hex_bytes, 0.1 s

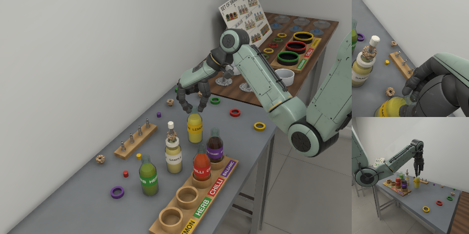R 20 641 925, 0 100 0, -99 0 16, 17, tips 20 37 149, 31 73 150, 8 72 150, -14 49 71. Base. Camera 810, -4 59 81, 100 6 0

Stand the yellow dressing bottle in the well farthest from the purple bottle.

837869709800800800FC98008008008007F27FF8008008008008057F3800800800
